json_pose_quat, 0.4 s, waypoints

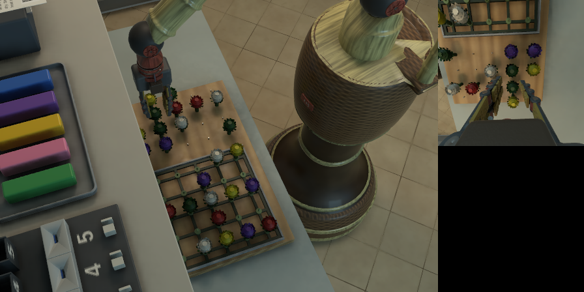R 658 -123 129, 0 1 -100, 98 -18 -1, 42. Camera 941 636 1272, -28 -43 -86, -86 51 2
{"arm": {"position": [0.658, -0.123, 0.129], "rotation": [0.005, -0.769, -0.639, -0.001], "gripper": 0.042}}

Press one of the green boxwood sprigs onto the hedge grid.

{"arm": {"position": [0.657, -0.153, 0.112], "rotation": [0.003, -0.769, -0.639, 0.001]}}
